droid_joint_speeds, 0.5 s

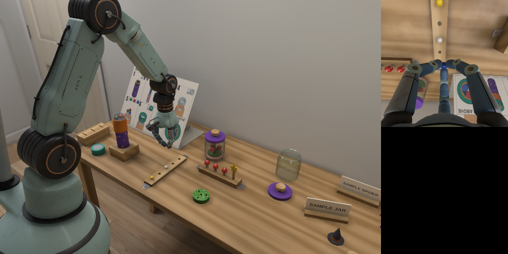R joints 1 19 118 0 34 -63, 402 -9 107, 0 0 -100, 47 88 0, 10, tips 0 -14 146, 10 6 147, -12 6 146. Torso joints 246. Base. Camera -307 -690 745, 68 54 -50, 61 -79 -2

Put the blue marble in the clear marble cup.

[-0.50, -0.38, 0.02, -0.10, 0.37, 0.48, 1.00, 0.000, 0.002, -0.001, -0.004, -0.003, -0.002, 0.004, -0.001, 0.000, 0.000, 0.000, 0.000, 0.000]
